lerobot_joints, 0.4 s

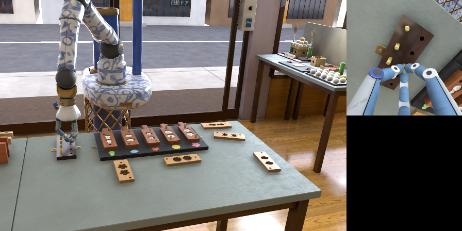R joints 42 41 12 113 -18 28 -107, 420 -222 44, 0 0 -100, 0 100 0, 2, tips 0 -9 146, 8 4 146, -8 4 146. Torso joints 577. Base. Camera 1715 -233 664, -88 30 -37, 30 95 5
{"j1.pos": 41.6, "j2.pos": 41.4, "j3.pos": 12.1, "j4.pos": 112.9, "j5.pos": -17.7, "j6.pos": 27.7, "j7.pos": -106.8, "grip.pos": 2, "thumb_x.pos": 0.0, "thumb_y.pos": -9.3, "thumb_z.pos": 145.7, "index_x.pos": 8.0, "index_y.pos": 4.2, "index_z.pos": 146.3, "middle_x.pos": -8.0, "middle_y.pos": 4.1, "middle_z.pos": 146.0, "t1.pos": 576.6, "forward.pos": 0.0, "left.pos": 0.0, "turn_left.pos": 0.0}

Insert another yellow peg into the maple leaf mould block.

{"j1.pos": 38.7, "j2.pos": 33.6, "j3.pos": 14.6, "j4.pos": 116.1, "j5.pos": -15.5, "j6.pos": 32.2, "j7.pos": -103.3, "grip.pos": 2, "thumb_x.pos": 0.0, "thumb_y.pos": 3.5, "thumb_z.pos": 138.3, "index_x.pos": -9.8, "index_y.pos": -6.0, "index_z.pos": 134.0, "middle_x.pos": 9.6, "middle_y.pos": -5.2, "middle_z.pos": 133.8, "t1.pos": 576.6, "forward.pos": 0.0, "left.pos": 0.0, "turn_left.pos": 0.0}
